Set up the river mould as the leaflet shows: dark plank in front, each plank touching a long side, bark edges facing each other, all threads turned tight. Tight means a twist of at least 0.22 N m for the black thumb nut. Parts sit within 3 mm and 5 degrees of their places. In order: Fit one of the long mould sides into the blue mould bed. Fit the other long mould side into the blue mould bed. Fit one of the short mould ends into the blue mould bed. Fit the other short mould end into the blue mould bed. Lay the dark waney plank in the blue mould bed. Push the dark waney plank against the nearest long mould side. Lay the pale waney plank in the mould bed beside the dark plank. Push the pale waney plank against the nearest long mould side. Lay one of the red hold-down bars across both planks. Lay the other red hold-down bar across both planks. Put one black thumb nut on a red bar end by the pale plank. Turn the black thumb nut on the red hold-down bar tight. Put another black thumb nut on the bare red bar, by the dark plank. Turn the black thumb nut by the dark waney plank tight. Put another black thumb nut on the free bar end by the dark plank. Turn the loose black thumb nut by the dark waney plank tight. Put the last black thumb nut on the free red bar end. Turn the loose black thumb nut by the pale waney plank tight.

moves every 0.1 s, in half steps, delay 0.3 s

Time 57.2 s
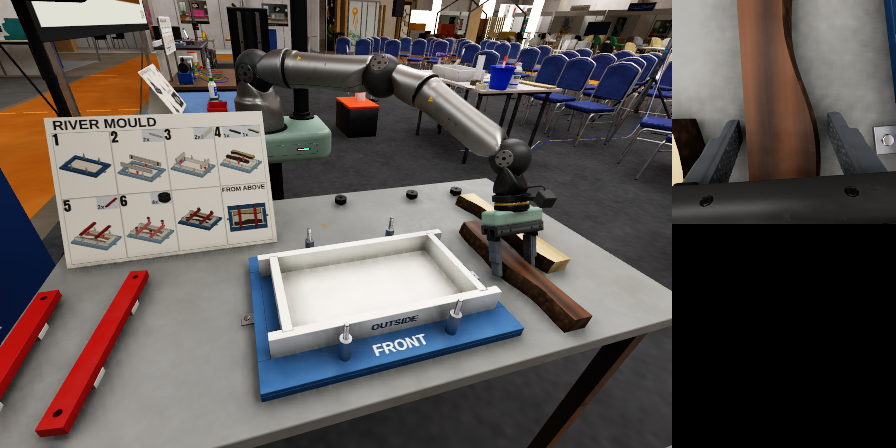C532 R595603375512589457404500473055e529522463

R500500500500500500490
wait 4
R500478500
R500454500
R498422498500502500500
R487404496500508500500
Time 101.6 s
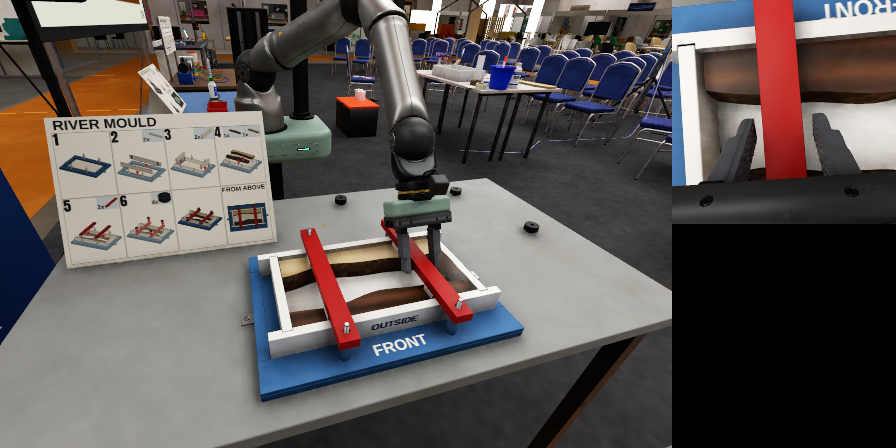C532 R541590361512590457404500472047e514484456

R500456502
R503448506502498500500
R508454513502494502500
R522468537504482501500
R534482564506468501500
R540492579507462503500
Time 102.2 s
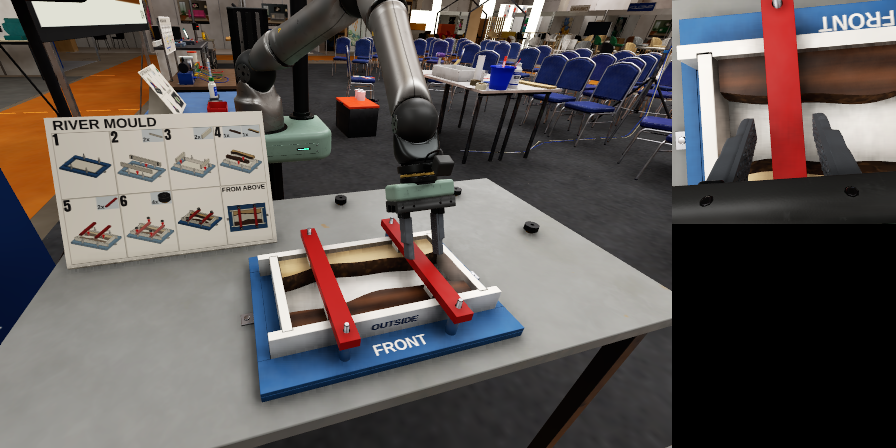C532 R542581362513590458404500470047e513479460

R545498586505458503508
R550500589502456502500
R546500588500458500500e481468519
R548500588498458498500e482472517
R548500590498458500500
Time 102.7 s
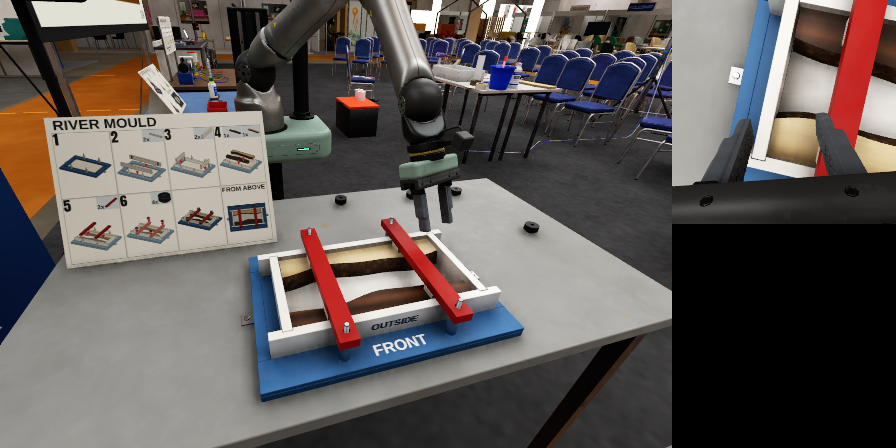C532 R554578383524592469421500439055e507468464

R545500586498458502500
R546500588496458503500
R546500588494458503500
R546500588494458501500
R546500588494458503500
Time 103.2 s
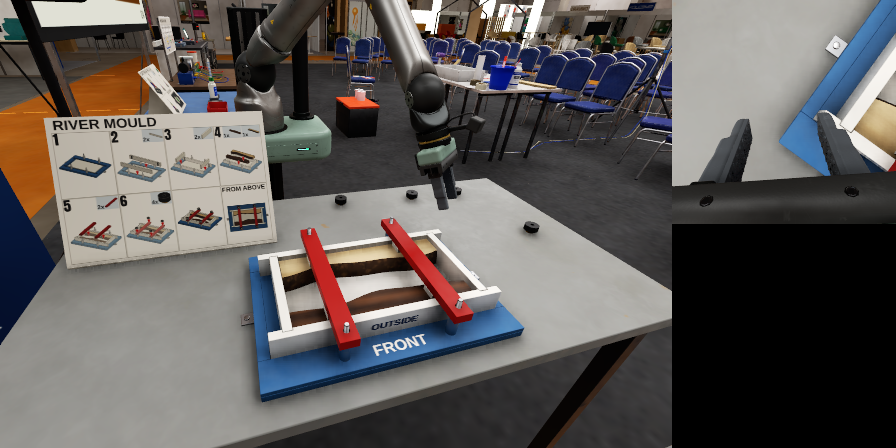C532 R566578408534591478451497413055e503461469

R544500586492458503500
R544500588493460505500
R544502586493460509500
R542502587497460519500
R538502589500460528500e542524562
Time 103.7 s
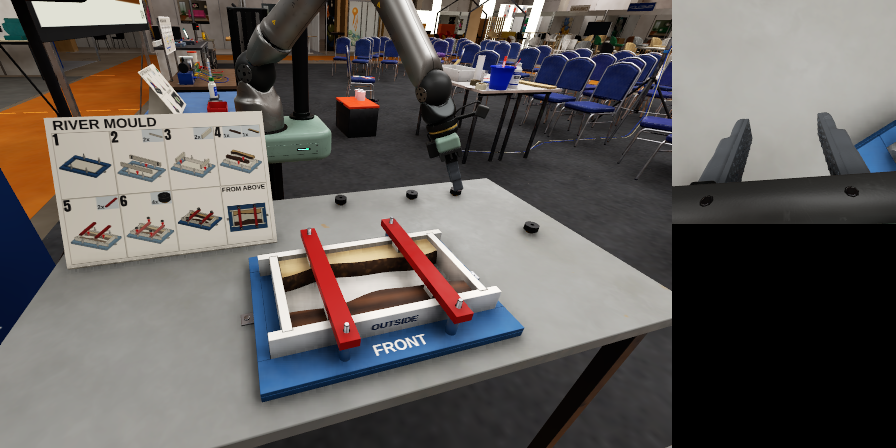C532 R579578432538591487490490401055e504459476

R536504590503458536500e548536562
R534504588504458540500
R533512582501462536500
R529522572500466528500
R520544550501476518500
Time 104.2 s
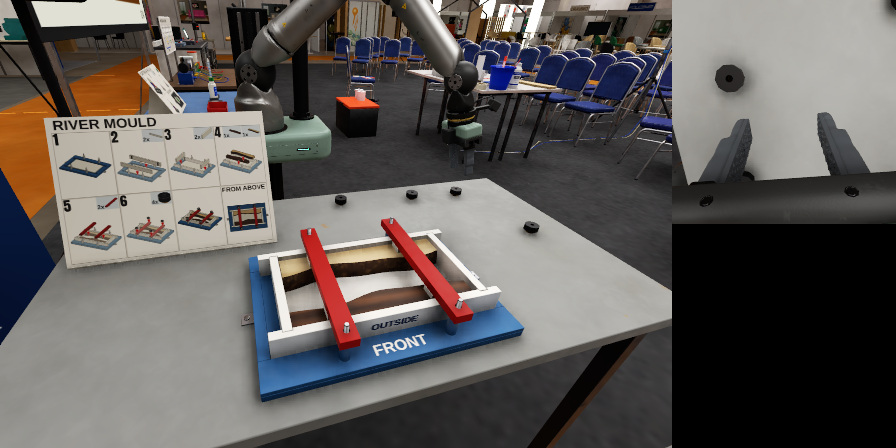C532 R589579456515599499532494405055e516467491

R512562524501486508500
R505564509500494502500
R502552502
R500528500
R500508500
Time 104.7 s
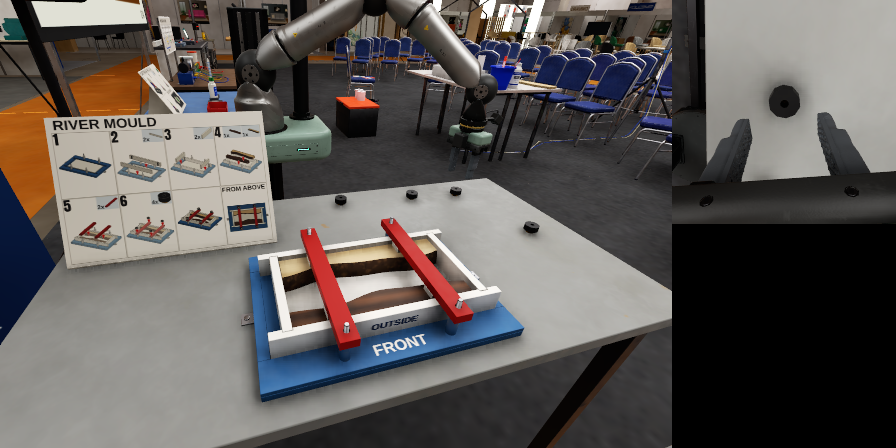C532 R594591468499600500550500413055e525480494

hold
hold
R500518500
R500534500
R502540498
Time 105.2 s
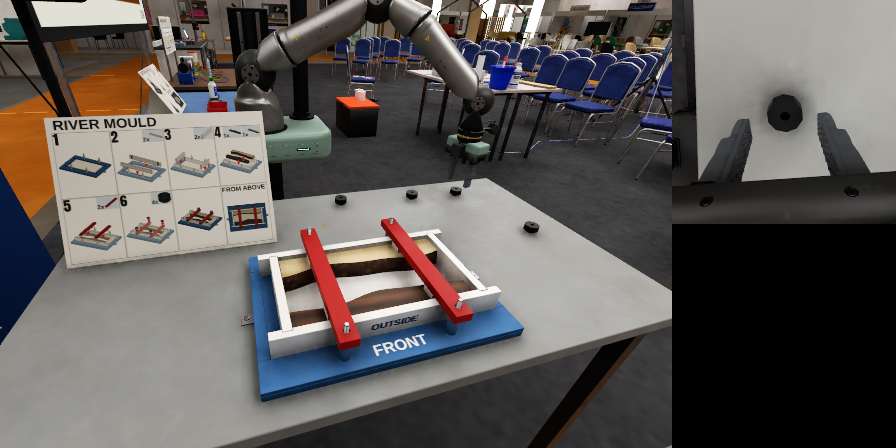C532 R594595468500600500550500413055e526482494

R500536498
R500524500
hold
hold
R498500500500500500460
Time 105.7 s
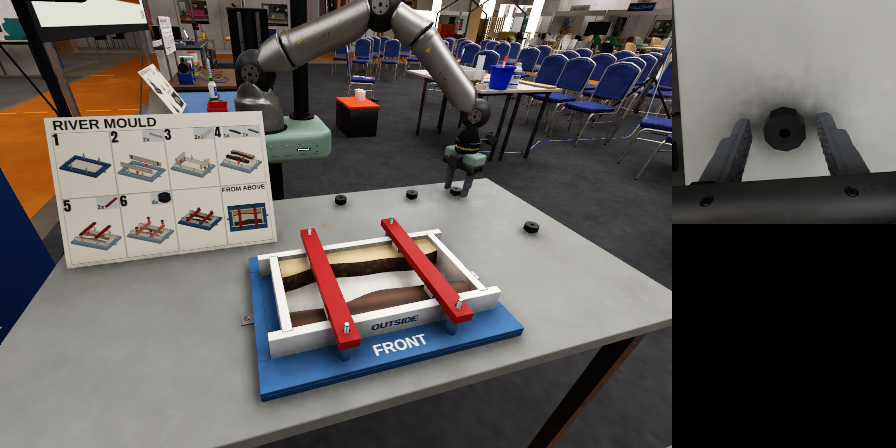C532 R594604468500600500550500413055e529488493

R498500500500500500460
R500500500500500500461
hold
hold
hold
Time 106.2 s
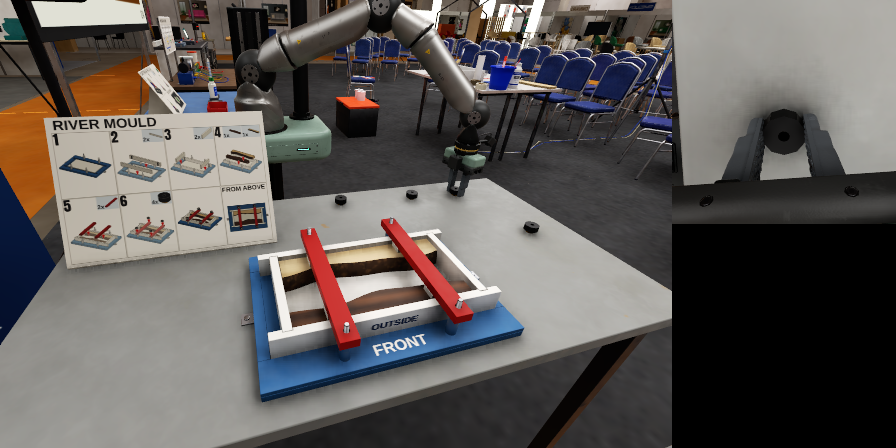C532 R594604468500600500550500413031e529488493

R500484500e497490509
R498468498500498500500
R492466489500492498500
R484472476499482496500
R472474460494472487500
R462472447488462476500
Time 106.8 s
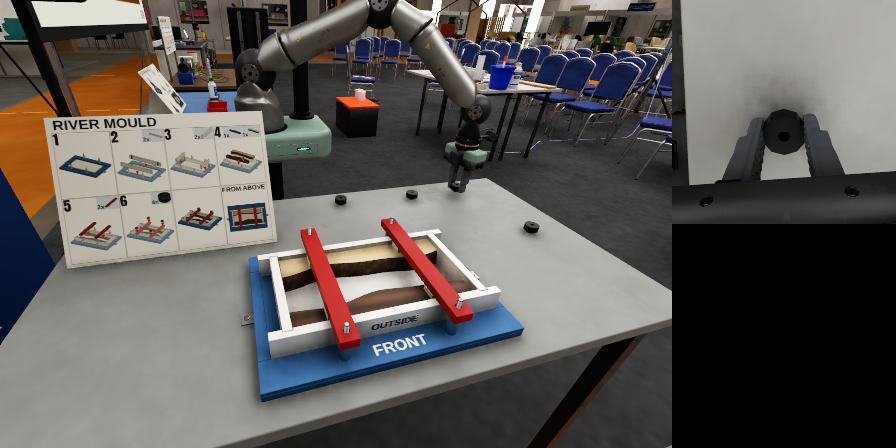C532 R594599467501600500552499415031e527484493

R458474440483456468500
R458478434477454467500
R456480434471454472500
R454478436470456478500
R454480438474458492500
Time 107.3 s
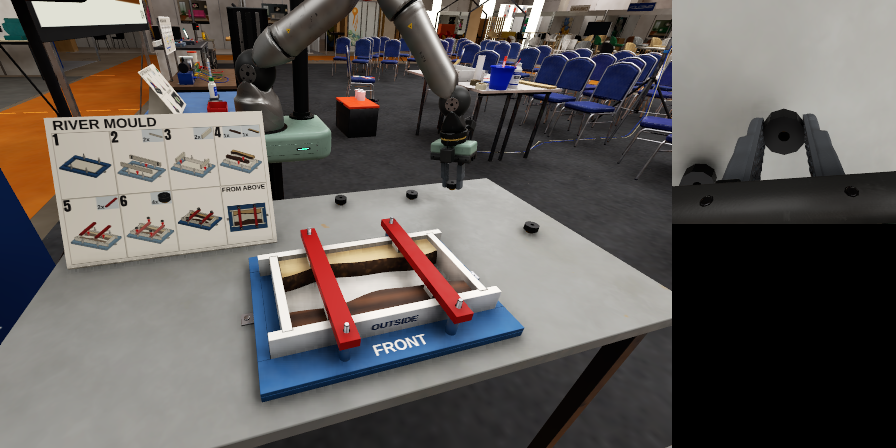C532 R584592452525597491576475440031e514468482

R450482437476458504500
R448484437477458512500
R448484435478458513500
R448484435478458513500
R448482435480458513500
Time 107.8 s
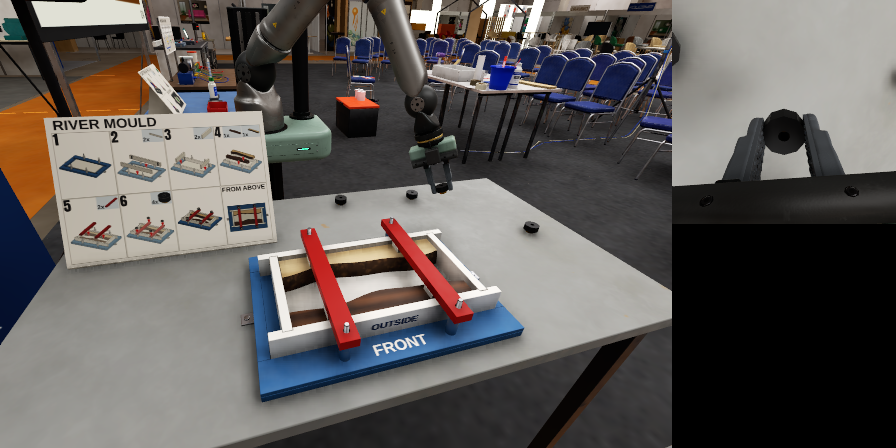C532 R570587435536591481591461484031e502460470

R446484437480458515500
R446484437480460517500
R447484441487458522500e456494460
R444486440494458529500
R443488442505456534500
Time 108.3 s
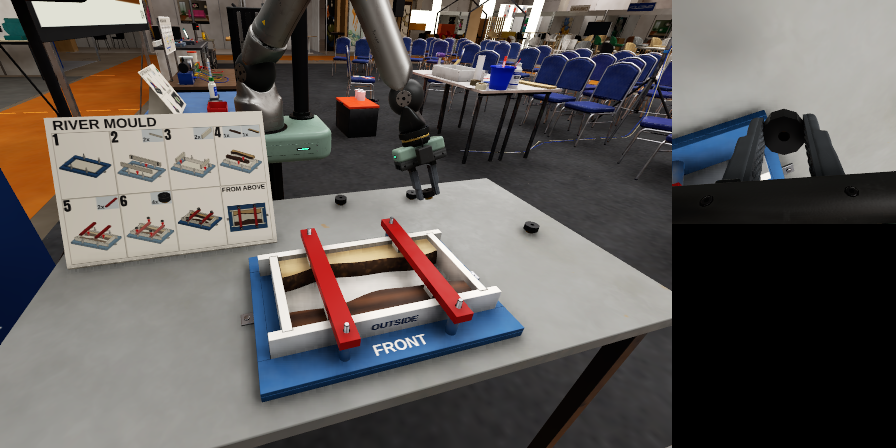C532 R555582417531592477593476528031e491456461

R441486446514456536500
R441486446519456533500
R448490451521458529500e455540432
R457494456515464520500e459538442
R466498463508470511500e461530455
